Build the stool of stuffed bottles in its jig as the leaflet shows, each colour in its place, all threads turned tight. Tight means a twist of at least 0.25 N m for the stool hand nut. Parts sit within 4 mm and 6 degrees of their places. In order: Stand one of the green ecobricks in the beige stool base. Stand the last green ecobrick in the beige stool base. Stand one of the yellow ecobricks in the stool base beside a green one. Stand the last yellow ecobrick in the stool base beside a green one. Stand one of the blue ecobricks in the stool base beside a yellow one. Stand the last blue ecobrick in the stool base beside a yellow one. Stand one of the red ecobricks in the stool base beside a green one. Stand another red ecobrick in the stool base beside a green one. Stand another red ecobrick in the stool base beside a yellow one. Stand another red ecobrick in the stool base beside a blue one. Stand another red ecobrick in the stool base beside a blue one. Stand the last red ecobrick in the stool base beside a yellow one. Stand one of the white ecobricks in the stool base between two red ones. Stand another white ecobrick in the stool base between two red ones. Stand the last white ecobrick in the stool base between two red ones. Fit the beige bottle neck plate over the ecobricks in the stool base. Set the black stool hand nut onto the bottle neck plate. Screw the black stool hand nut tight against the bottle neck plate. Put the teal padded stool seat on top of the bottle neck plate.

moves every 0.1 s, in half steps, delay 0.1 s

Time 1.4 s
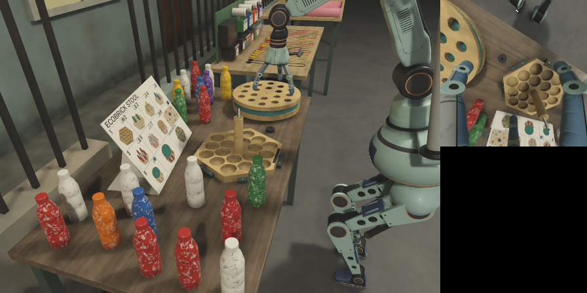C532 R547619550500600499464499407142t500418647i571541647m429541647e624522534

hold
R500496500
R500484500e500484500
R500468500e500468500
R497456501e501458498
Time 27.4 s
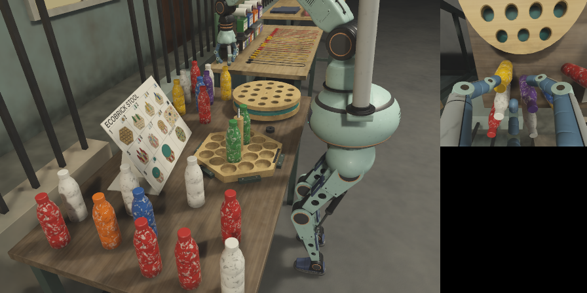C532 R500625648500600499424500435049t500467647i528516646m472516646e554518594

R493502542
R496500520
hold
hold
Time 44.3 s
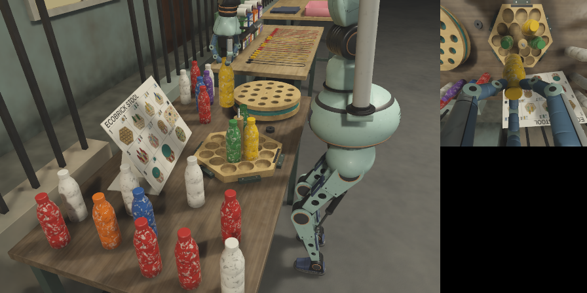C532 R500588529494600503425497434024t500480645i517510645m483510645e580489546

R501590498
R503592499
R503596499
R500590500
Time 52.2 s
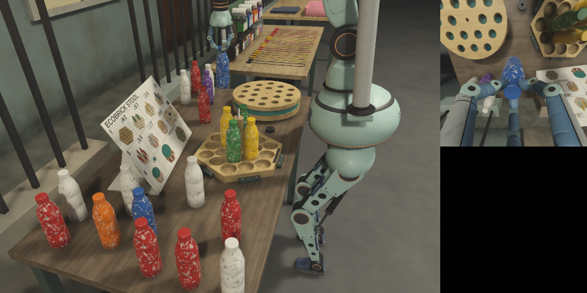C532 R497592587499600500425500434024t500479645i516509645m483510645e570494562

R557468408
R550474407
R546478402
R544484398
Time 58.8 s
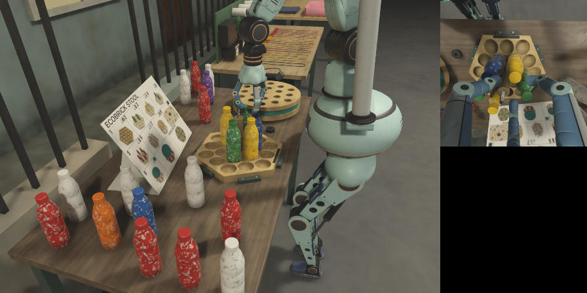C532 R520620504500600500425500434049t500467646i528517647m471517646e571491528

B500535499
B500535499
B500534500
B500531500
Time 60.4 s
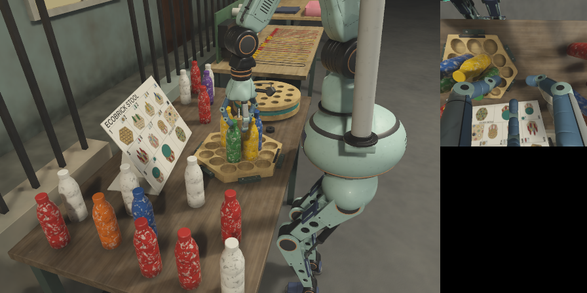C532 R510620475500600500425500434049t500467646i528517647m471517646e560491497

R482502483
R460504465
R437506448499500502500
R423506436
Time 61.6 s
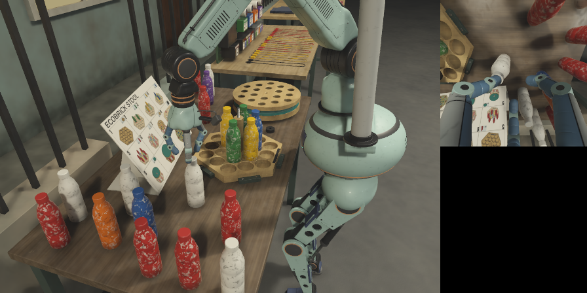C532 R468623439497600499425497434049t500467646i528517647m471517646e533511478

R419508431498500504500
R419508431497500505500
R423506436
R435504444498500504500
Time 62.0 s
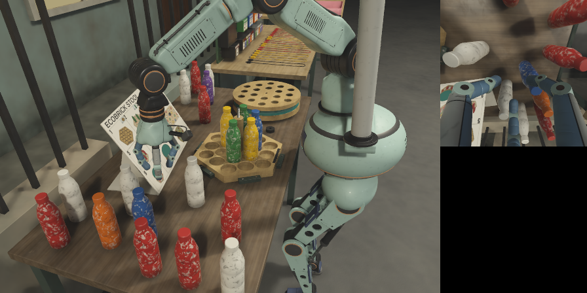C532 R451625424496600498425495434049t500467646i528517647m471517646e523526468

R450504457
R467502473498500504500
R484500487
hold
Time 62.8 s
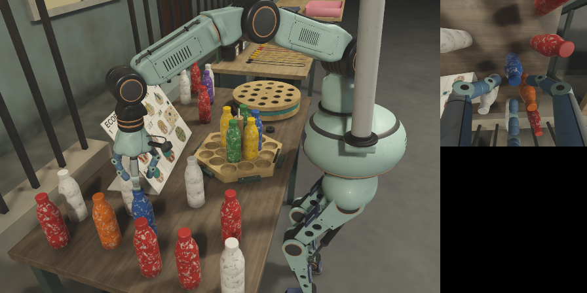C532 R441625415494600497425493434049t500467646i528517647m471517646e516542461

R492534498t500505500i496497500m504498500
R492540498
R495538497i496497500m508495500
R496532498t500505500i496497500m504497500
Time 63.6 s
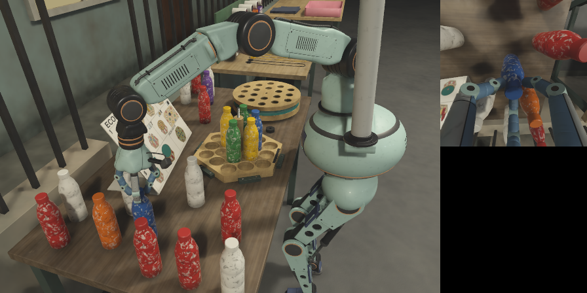C532 R440637415494600497425493434033t500475646i521512646m479512646e514549460

Rt500508498i490495497m509495497
Rt500512495i486492493m513492493
Rt500515493i481489489m518489489
hold
hold
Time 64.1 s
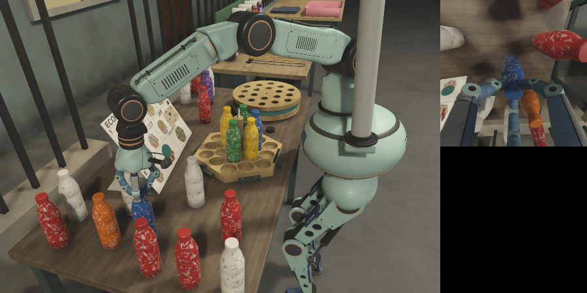C532 R440637415494600497425493434024t500479645i517510645m483510645e514549460

R502474501
R504446505
R511420517m516491491
R515408531
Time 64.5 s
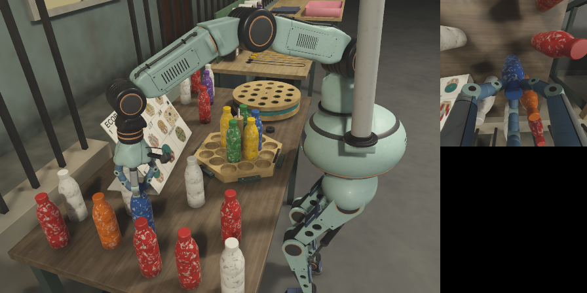C532 R440631415494600497425493434024t500479645i517510645m483509644e515545461

R520410547
R525420563
R530434580
R531448590
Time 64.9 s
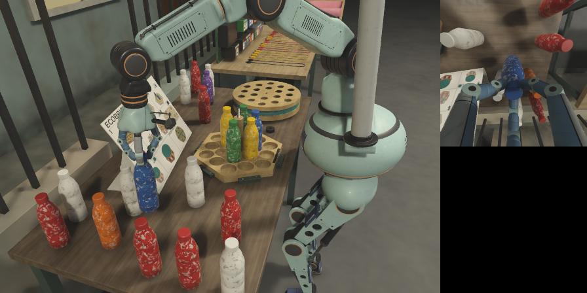C532 R444612425493600496425493434024t500479645i517510645m483510645e521528469

R531458594
R531462594
R532464597
R532464597
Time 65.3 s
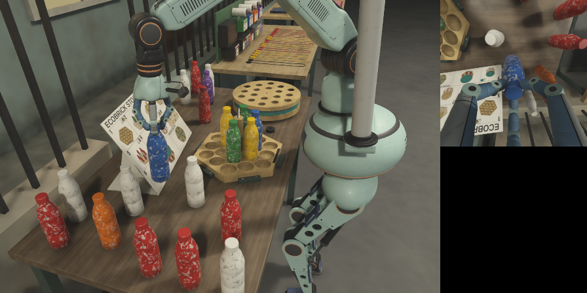C532 R451602446493600496425492434024t500479645i517510645m483510645e530512481

R532462597
R533462595
R533464595
R534466596
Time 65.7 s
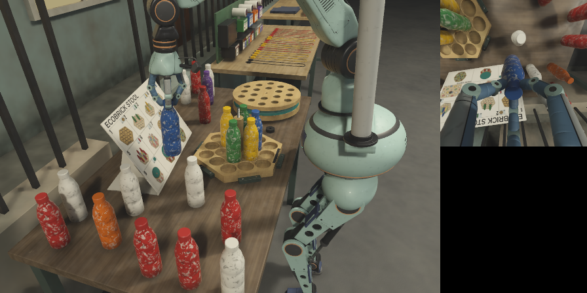C532 R458595467493600496425492434024t500479645i517510645m483509645e540502493

R542468595501500498500
R548470592
R555474587i483489490m516492491
R562478583
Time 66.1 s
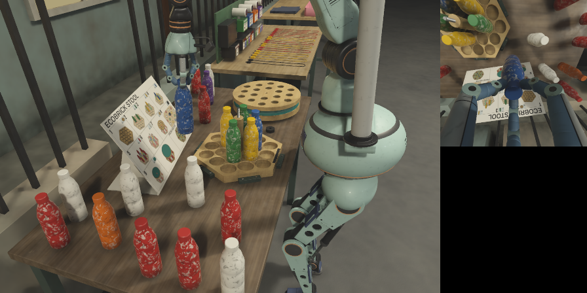C532 R467588488493600496425492434024t500479645i517510645m483509644e551494501

R571484579501502498500
R575488575
R573490562
R565494551
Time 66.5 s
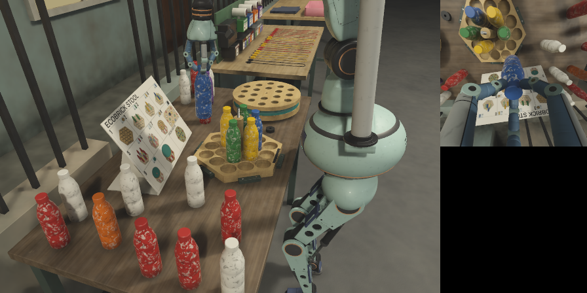C532 R482584505493600496425492435024t500479645i518510645m484510644e566489506

R551498537
R533498523
R517498511
hold
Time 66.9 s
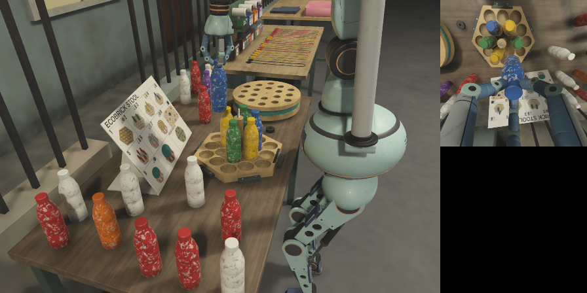C532 R494584514493600496425492435024t500479645i518510645m484510644e576486506

hold
hold
hold
R500522500
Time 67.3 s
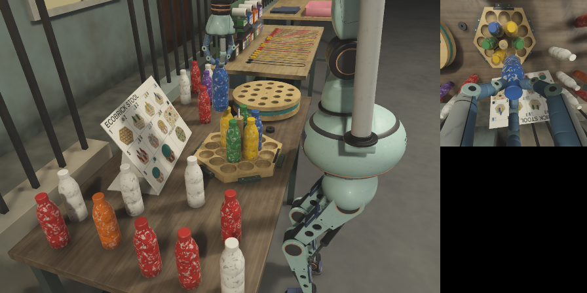C532 R494584514494600496425493435024t500479645i518510645m484510644e577486506

R498546499501500498500
R498566499
R499580497
R501588498
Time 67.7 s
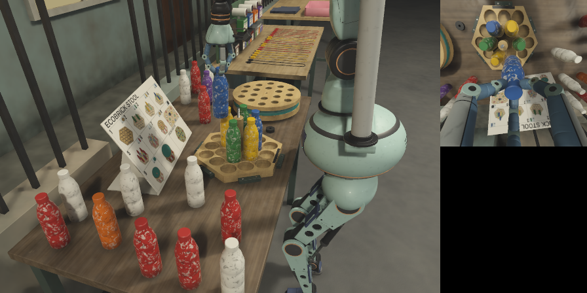C532 R494593514495600497425494435024t500479645i518510645m484510644e572487507

R502592501t500515493m515491492
R502596501502498501500
R501594498
R501578498500500500500
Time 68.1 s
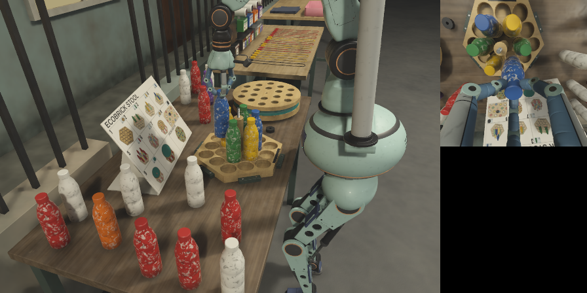C532 R494613514495600497425494434024t500479645i517510645m484510644e559491509

R500566500
R502552501
R502538501
R500530500
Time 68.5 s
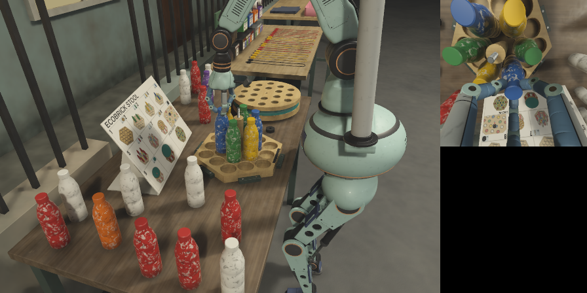C532 R494629514495600497425495434024t500479645i517510645m484510645e548497510

R501524498
R501514498
hold
hold
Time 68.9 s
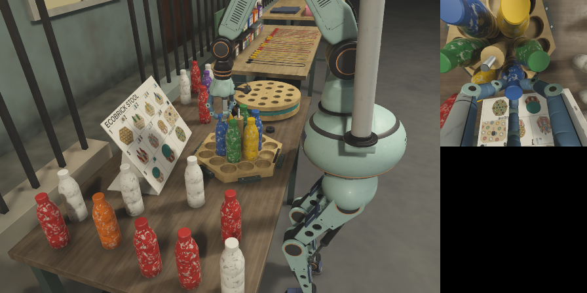C532 R494634514495600497425495434024t500479645i517510645m484510645e544499511

Rt500511494i487492493m512494494
Rt500504498i495497498m504498498
Rt500499500i501500500m499500500
Rt500497500i502501500m497501500
Ri502501500m498501500
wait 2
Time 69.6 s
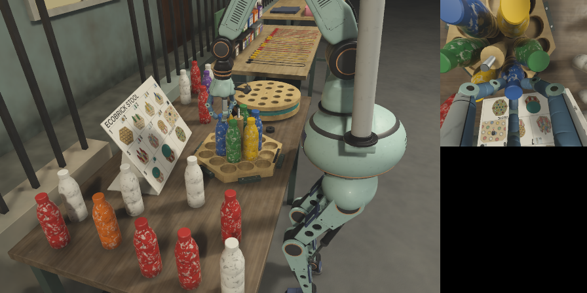C532 R494634514495600497425494434029t500476645i520511645m481511645e544499511

hold
hold
hold
R499476497t500493501i506504501m493504501
R499452490t500492501i507504501m492504501
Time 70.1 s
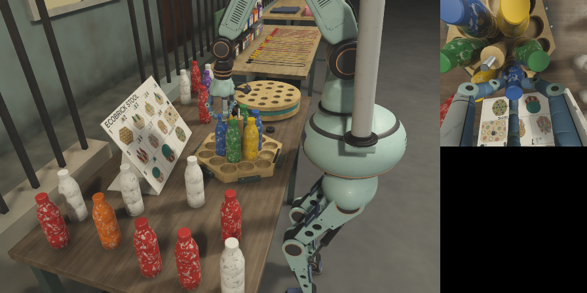C532 R494634514495600497425494434030t500476645i520512645m481511645e544499511

R503444461i507504501m492504501
R504452429501500498500t500496501
R505472407m498502501
R505494398i502501500
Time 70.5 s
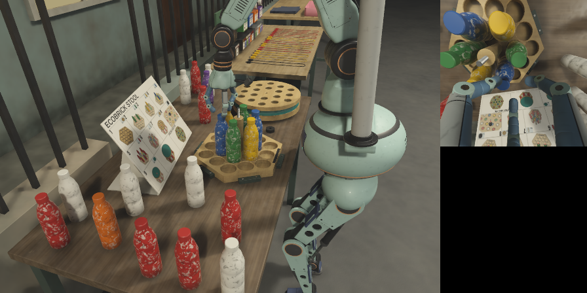C532 R495623506495600498425495434046t500468646i527516646m473515646e552494507

R504504395499500497500
R505504394
R505504394
R505504394
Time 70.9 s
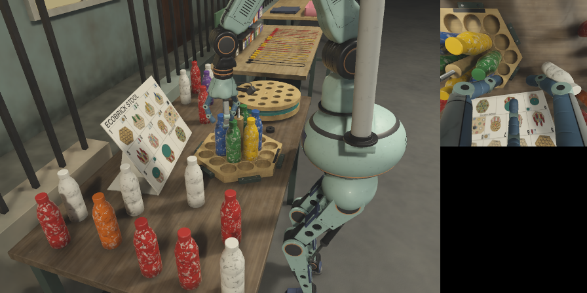C532 R496623483497600499424497435049t500467647i529517646m472517647e552494499

R505504394499500497500
R505504394
R505506394
R505504394
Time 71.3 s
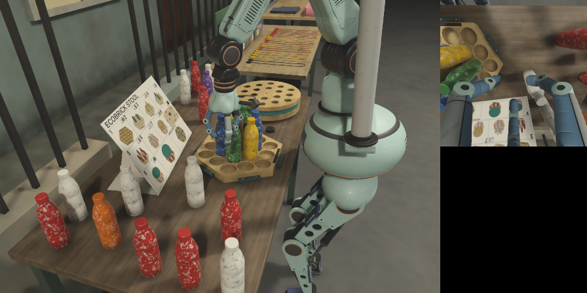C532 R497623460498600499424498435050t500467647i529517646m472517647e549497489

R505504394501500498500
R506504396
R506504396
R506504396498498499500
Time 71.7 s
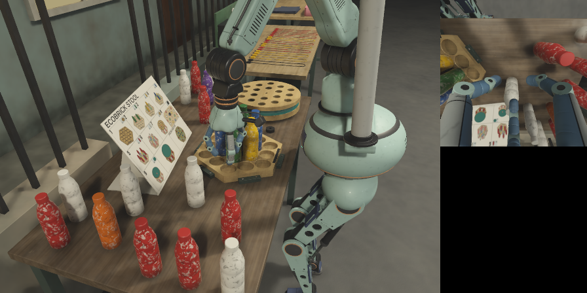C532 R499624437499600501424499435050t500467647i529517646m472517647e546501477

R506504405
R505504419499500497500
R503502440
R501502460
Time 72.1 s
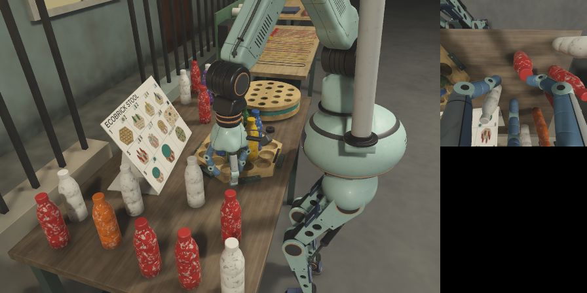C532 R500625416500600501425500434050t500467647i529517646m472517647e544507465

R499502481
R500500496
hold
hold
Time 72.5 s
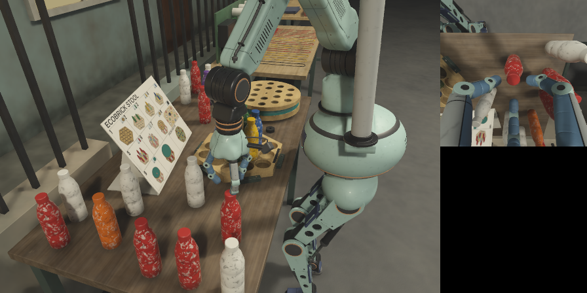C532 R500625410500600500425500434050t500467647i529517646m472517647e544509462

hold
R500518500
R499534502t500505500i496498500m504497500
R499540502
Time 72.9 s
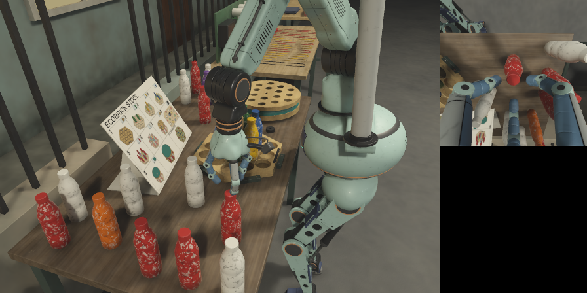C532 R500626410500600500425500434050t500467647i529517646m472517647e543510462

R500538500499500502500t500505500i492495500m505497500
R502534501t500505500i496498500m505497500
R500524500t500505500i496498500m505497500
R500514500t500502499i498499499m503498499
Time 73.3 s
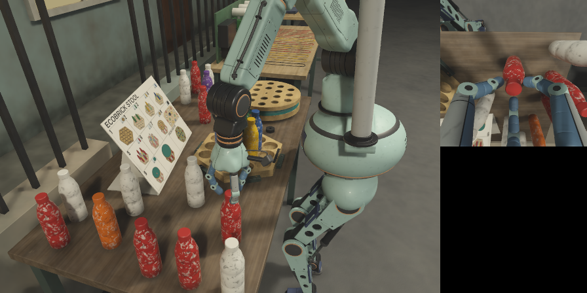C532 R500635411500600500425500434037t500473647i523513646m477514647e541513459

Rt500508497i490494496m510494496
Rt500503499i497498499m504498498
Rt500507498i493495497m509495496
Rt500512496i487492494m514492493
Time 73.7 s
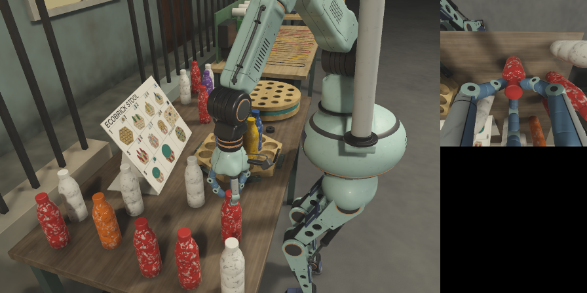C532 R500637411499600500425500434026t500478645i518511645m482510645e540514459

R500500500t500516493i482489490m519489489
Ri482490490m518489490
hold
hold
R499476502
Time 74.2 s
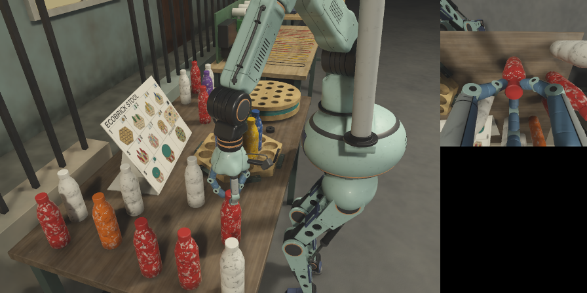C532 R500637411499600500425500434024t500480645i518511645m484510645e540514459

R498448504
R500422513
R500406525
R499408545
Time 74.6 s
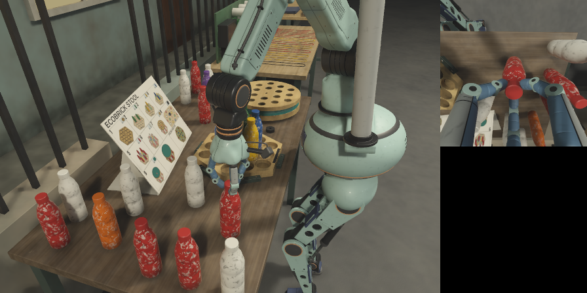C532 R500626412499600500425499434024t500480645i518511645m484510645e544509463

R498418563
R498432579
R499448590
R499456595
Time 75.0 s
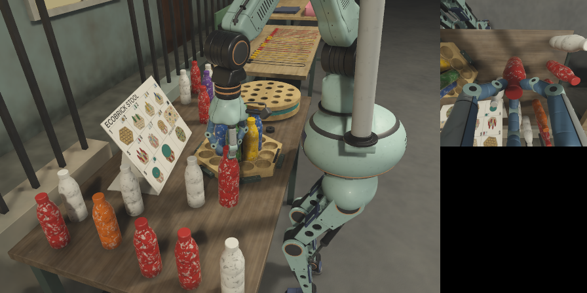C532 R500608425499600499425499434024t500480645i518511645m483510645e551498476

R500460598
R500462598
R499460599503500499500
R499460599
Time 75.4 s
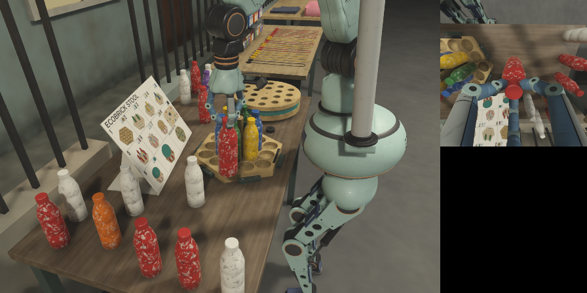C532 R500599446499600499425499434024t500480645i518511645m483510645e560492490

R499462599
R499462599
R499462599
R499464590
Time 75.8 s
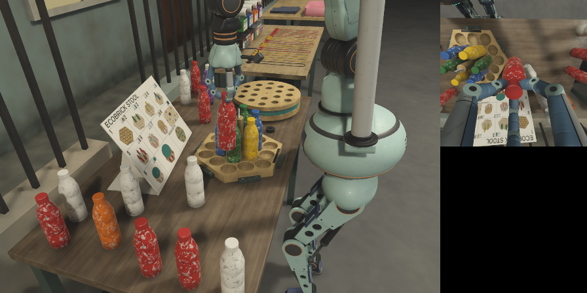C532 R500591468499600499425499434024t500480645i518511645m483510645e569488500

R498470579503500499500
R498478558
R498484538
R499492518
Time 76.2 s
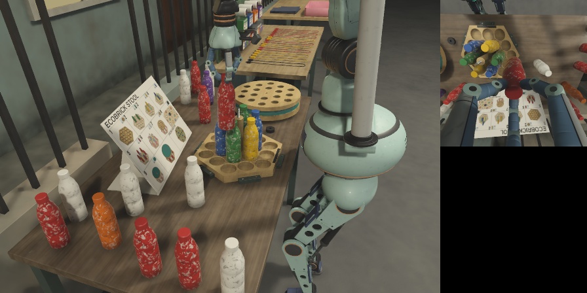C532 R500584485500600499425499434024t500480645i518511645m483510645e576486504

hold
R498500499
hold
hold
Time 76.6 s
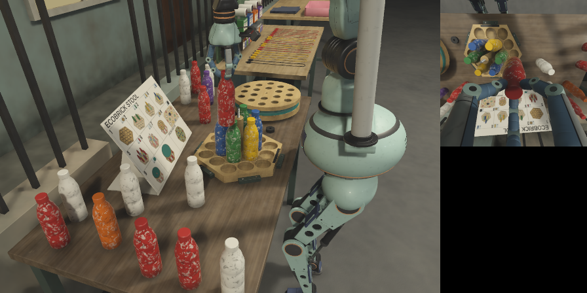C532 R499584487500600500425500434024t500480645i518511645m483510645e577486504

hold
R502520501
R504544502
R504566502
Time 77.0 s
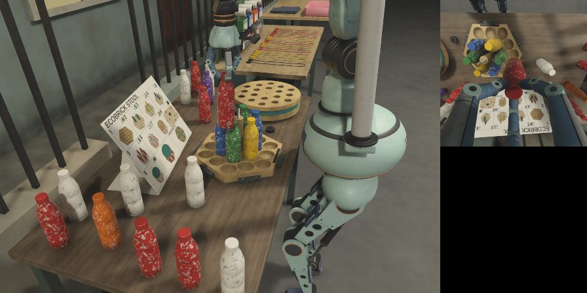C532 R500587487500600500425500434024t500480645i518511645m483510645e576486504

R503580499
R503588499
R502592501500500500500m517490491
R500596500
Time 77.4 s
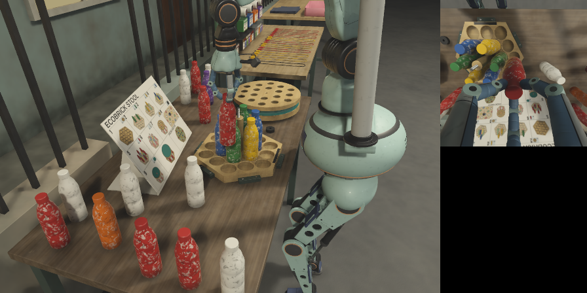C532 R500605487500600500425500434024t500480645i518511645m483510645e568488502

R500592500
R502580501
R502566501
R501550498
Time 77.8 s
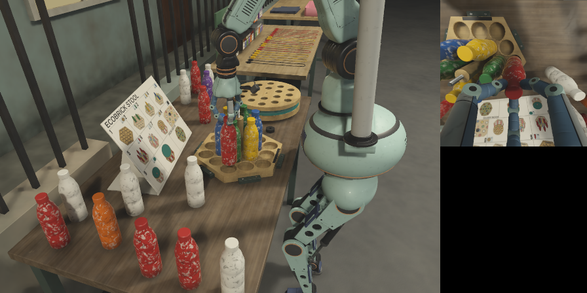C532 R500624487500600500425501434024t500480645i518511645m483510645e553493500

R501538498
R500530500
R502526501
R500514500
